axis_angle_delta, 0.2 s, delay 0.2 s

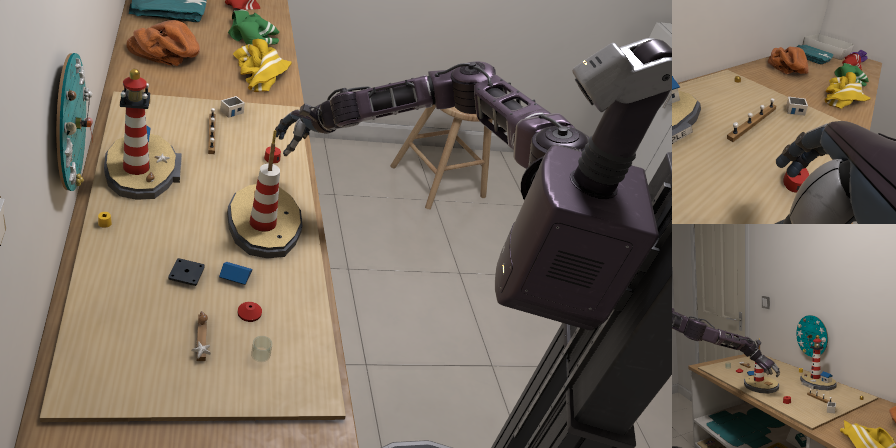R 593 -418 136, 41 24 -88, 51 -86 0, 53, tips 13 6 105, 20 72 106, 5 72 105, -9 34 56, -18 33 50. Base. Camera 324 877 1032, 7 -76 -64, -96 -22 17

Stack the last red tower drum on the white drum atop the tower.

position: 0.1 0.0 0.0; rotation: -0.51 -0.71 0.48 0.1; gripper: 5.3; thumb: 0.0 0.0 0.0; index: 0.1 0.0 0.0; middle: 0.0 0.0 0.0; ring: 0.0 0.0 0.0; little: 0.0 0.0 0.0
base: 5.0 -6.7 0.1
